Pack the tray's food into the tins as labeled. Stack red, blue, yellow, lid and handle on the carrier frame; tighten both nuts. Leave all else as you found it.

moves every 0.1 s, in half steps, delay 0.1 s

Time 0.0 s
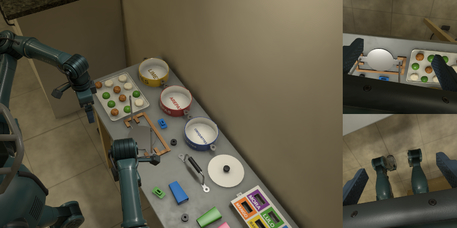C553 R480752367500600500542500409110e489716294 L438745436501600499459501591110e372704472

hold
R500496500 L500496500
R500484500e500484500 L500484500e500484500
R500468500e500468500 L500468500e500466500
R500454500e500456500 L500454500e500456500
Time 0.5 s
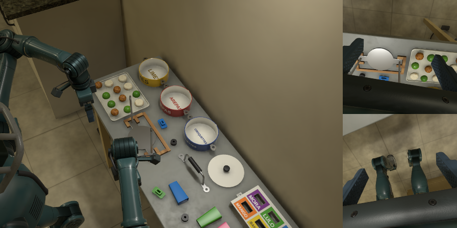C553 R480749367500600500541500409110e489715294 L438742437500600499459501591110e372702472

R500448500e499452502 L500448500e501454498
R500448500e499452502 L500448500e501454498
R500454500e500456500 L500454500e500456500
R500458500e500458500 L500458500e500458500
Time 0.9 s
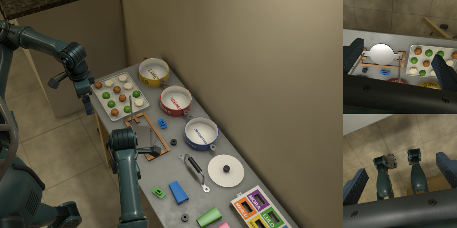C553 R480739367501600501541500409110e489705294 L438732436501600500459501591110e372693472

R500460500e500460500 L500460500e500460500
R500462500e500462500 L500462500e500460500
R500462500e500460500 L500462500e500460500
R500460500e500458500 L500460500e500460500
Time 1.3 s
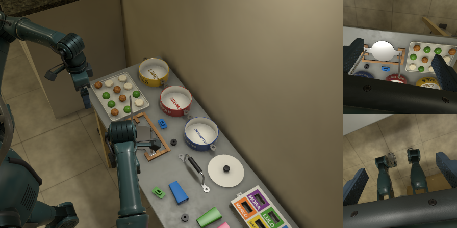C553 R480730367500600500541500409110e489696294 L438723436501600499459501591110e372684472

R500466500e501462498 L500466500e499462502
R500480500e501472498 L500480500e499470502
R500494500
L500500500
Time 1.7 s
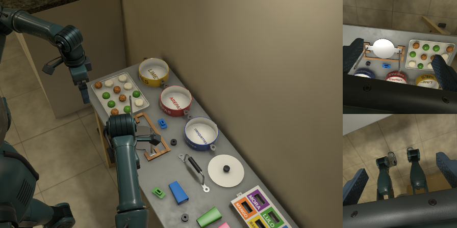C553 R480724366500600500542500409110e489688294 L438717436501600500459501591110e372676472

hold
hold
hold
B502500501
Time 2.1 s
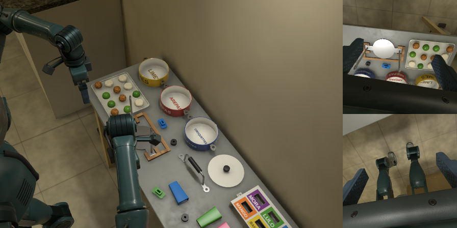C553 R480724367500600500541500409110e489688294 L438717436501600499459501591110e372676472

B511498503
B523496507
B537494511
B548493514
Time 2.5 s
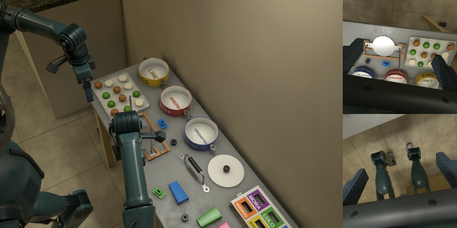C553 R485724369501600501543500410110e494688296 L442717439501600500458501591110e375676473

B557491517
B561490519
B564490519
B564491519
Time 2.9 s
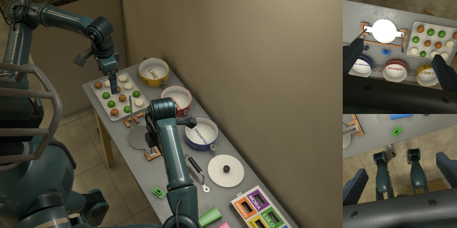C553 R508724381500600501547500412110e518688308 L461717449501600500454501589110e391676479

B560491518
B553492516
B543493513
B533495510
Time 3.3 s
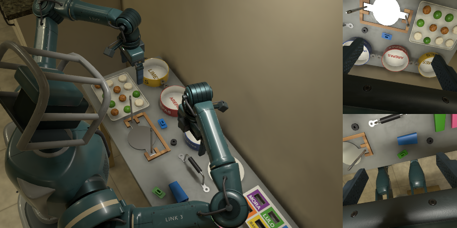C553 R530725395500600500552500414110e544688322 L480717460500600499449501586110e409676487

B520497506
B508499503
hold
hold
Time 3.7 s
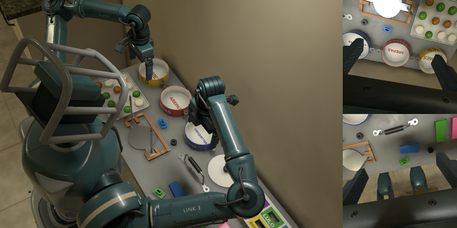C553 R536724400500600500553500415110e555688329 L485717463500600499448501585110e415676490

hold
hold
hold
hold
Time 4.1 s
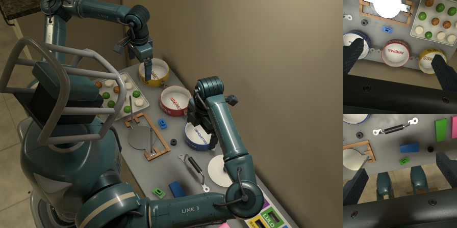C553 R536724399500600500553500415110e554688328 L485717463501600500448501585110e415676490

R508508485e500494479 L496514510500498500460
R520520466e501492457 L491532522500494500460
R532536440500502500500e503508428 L484558539500488500460
R543548420 L480576552500484500460
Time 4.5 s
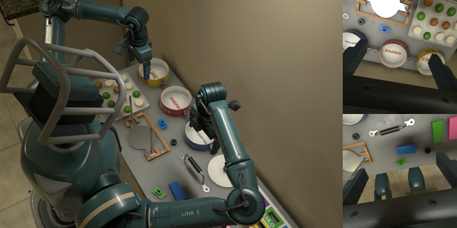C553 R539727395500600501553500415110e554687324 L484722466501600500445501584094e413678490

R552556407500502500500 L476590562500478500460
R556560402500502500500 L474596568500476500468
R548552411 L472598569501474499500
R539542427499502499500 L472600569501474499500e460542499
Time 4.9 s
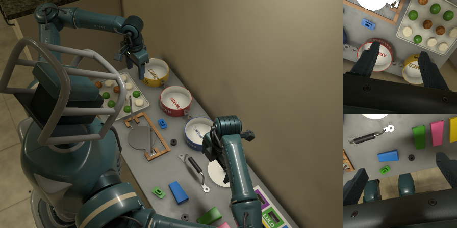C553 R549739375500600501551501414110e554695303 L478741480500600499433501574058e405689493

R527530449 L472600569500474500500
R520522466 L474600568500474500500
R512512481 L472600569501472501500
L474598571503472500500
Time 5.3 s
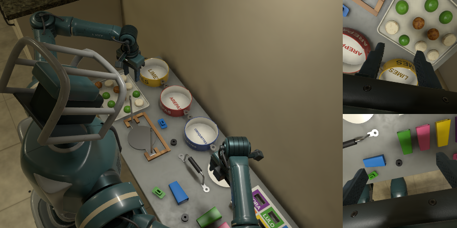C553 R555745365501600501551500414110e550700291 L473763495501600500419501559048e398698492

L474596568501476499500
L474594565501478499500
L477578555500482500500e507520504
L485560543500486500500e509518505
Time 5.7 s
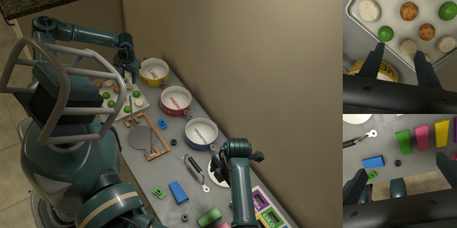C553 R555745365501600501551500414110e550700290 L467783509501600500410500544048e397703493

L492542530501492499500
L493530520503494500500
L495516512
hold
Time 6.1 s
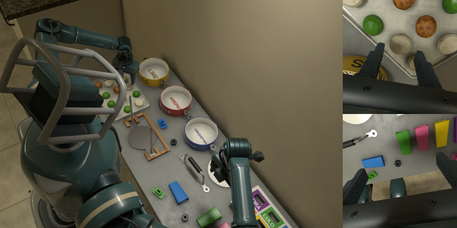C553 R555745365501600501551500414110e550700290 L465792515501600501408500538048e399705493

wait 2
L500502500
L500506500
L501510501
L501510501
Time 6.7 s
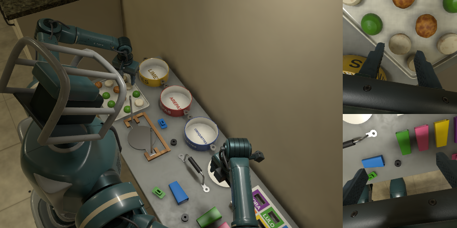C553 R555745365501600501551500414110e550700290 L465792515501600501408500538048e399706493

L501510501
L500510500
L500512500
L501512501
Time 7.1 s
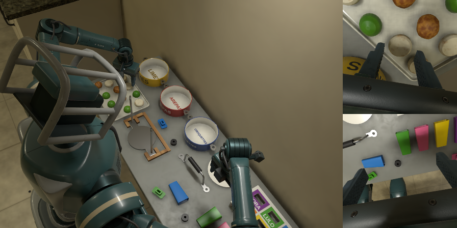C553 R555745365501600501551500414110e550700290 L465795515501600501408500538048e400706494

L501510501
L500510503
L500510503
L501510501
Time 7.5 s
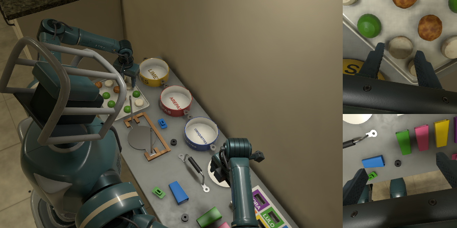C553 R555745365501600501551500414110e550700290 L465797516501600501408500538048e401707494

L500510500
L500512500
L500512500
L500512500
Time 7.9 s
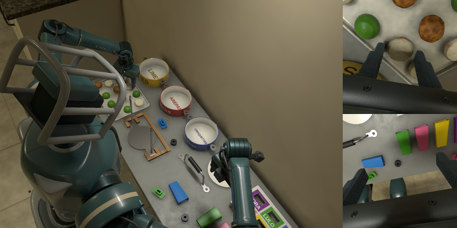C553 R555745365501600501551500414110e550700290 L465799516501600501408500538048e403707494

L500510500
L500510500
L500508500
hold
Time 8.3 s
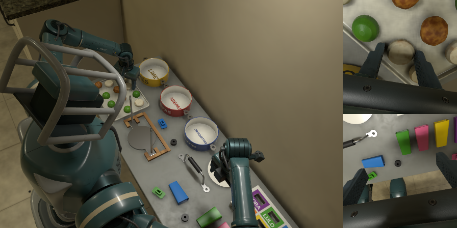C553 R555745365501600501551500414110e550700290 L465802516501600501408500538048e404708494

hold
L500500500500500500497
hold
L500500500500500500497
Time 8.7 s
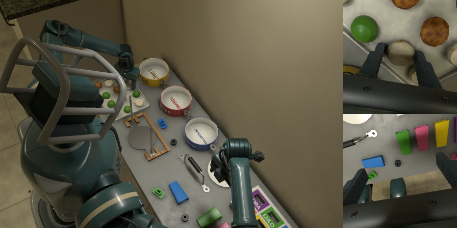C553 R555745365501600501551500414110e550700290 L465802516501600501408500538045e404708494

hold
L500500500499500499497
hold
L500500500500500500500
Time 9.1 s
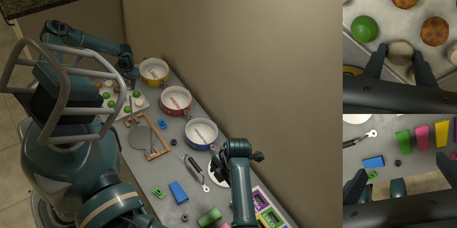C553 R555745365501600501551500414110e550700290 L465802516501600501408500538042e404708494

hold
hold
L500482500
L504462498
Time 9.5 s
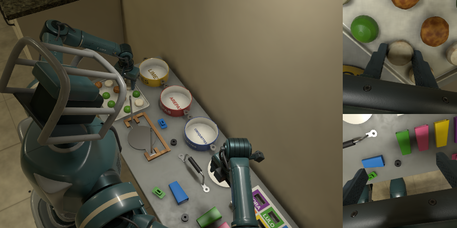C553 R555745365501600501551500414110e550700290 L465802516501600501408500538041e404708494

L520444496500498500500
L538440491
L571452481500496500500
L599468474500494500500
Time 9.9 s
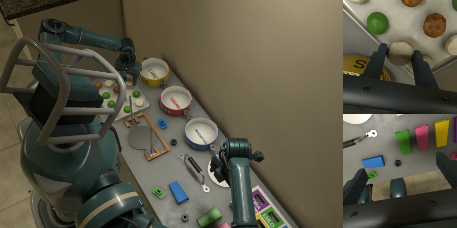C553 R555745365501600501551500414110e550700290 L469792515501600501407501538041e403706494

L619476470499494501500e604482508
L620480468499494501500
L622482470500494500500
L622484467499494499500
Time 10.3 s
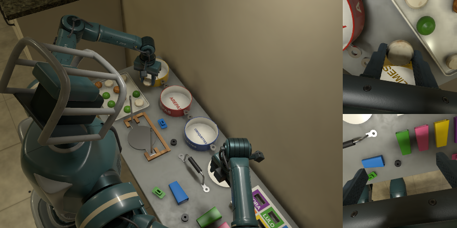C553 R555745365501600500551500414110e550700290 L492786509500600500406500534041e423703496

L617488469499494499500
L609496469
L582520477501496499500
L553544486
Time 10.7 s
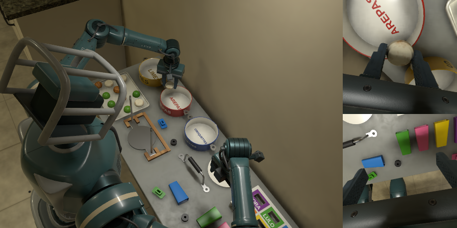C553 R555745365501600500551500414110e550700290 L517784502501600499405501530041e446704491

L524558495
L508560500
L500548503500500500500
L500536500
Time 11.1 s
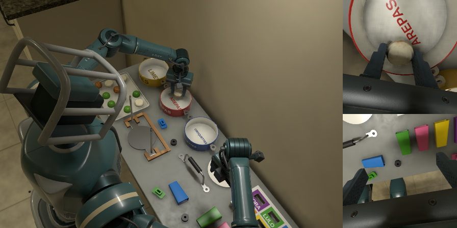C553 R555745365501600501551500414110e550700290 L524794500501600500404501528041e455711487

L500524500
L500516500
hold
hold
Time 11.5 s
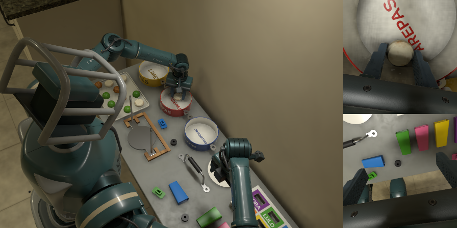C553 R555745365501600501551500414110e550700290 L524800500501600499404501528041e456715486

hold
hold
L499500501500500500508
hold
hold
